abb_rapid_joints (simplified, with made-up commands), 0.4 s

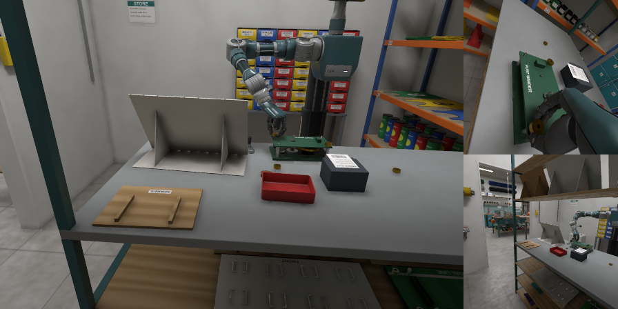R joints 70 90 -93 105 -65 41 125, 419 -352 83, 0 0 -100, 61 79 0, 20, tips 16 29 124, 24 63 126, 6 65 125, -10 42 59, -22 41 53. Torso joints 759. Base. Camera 1533 -609 455, -92 6 -39, 5 100 2
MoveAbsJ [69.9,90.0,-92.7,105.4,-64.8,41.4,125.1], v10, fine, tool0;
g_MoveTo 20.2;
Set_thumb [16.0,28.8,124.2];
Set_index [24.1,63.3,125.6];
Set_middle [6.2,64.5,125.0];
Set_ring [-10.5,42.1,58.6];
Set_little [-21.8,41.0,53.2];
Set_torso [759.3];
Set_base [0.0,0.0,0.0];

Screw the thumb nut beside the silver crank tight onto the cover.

MoveAbsJ [67.9,93.0,-92.5,111.3,-79.0,32.1,148.9], v60, fine, tool0;
g_MoveTo 4.4;
Set_thumb [14.7,38.4,121.6];
Set_index [22.5,57.1,124.0];
Set_middle [6.4,58.6,122.5];
Set_ring [-10.4,43.0,56.5];
Set_little [-21.7,41.3,51.5];
